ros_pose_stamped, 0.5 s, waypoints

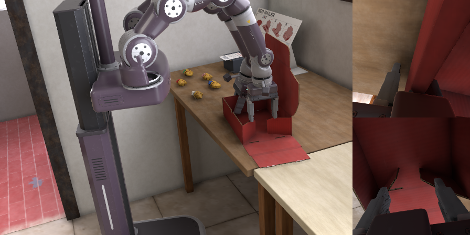R 463 -97 84, 0 1 -100, 100 6 0, 75. L 408 123 25, -34 4 -94, 9 -99 -8, 36. Base. Camera 123 -1425 754, 2 90 -43, 99 -8 -11
right_pose: {position: {x: 0.4628, y: -0.0972, z: 0.0844}, orientation: {x: -0.687, y: -0.726, z: -0.001, w: 0.004}}
right_gripper: {position: 0.0753}
left_pose: {position: {x: 0.4081, y: 0.1234, z: 0.0248}, orientation: {x: -0.983, y: -0.049, z: 0.173, w: 0.030}}
left_gripper: {position: 0.0357}
base: {forward: 0.0000, left: 0.0000, turn_left: 0.000}

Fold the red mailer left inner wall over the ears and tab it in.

right_pose: {position: {x: 0.4633, y: -0.0977, z: 0.0786}, orientation: {x: -0.688, y: -0.726, z: 0.003, w: 0.007}}
right_gripper: {position: 0.0759}
left_pose: {position: {x: 0.4082, y: 0.1221, z: 0.0280}, orientation: {x: -0.981, y: -0.042, z: 0.188, w: 0.036}}
left_gripper: {position: 0.0355}
base: {forward: -0.0006, left: 0.0001, turn_left: 0.000}
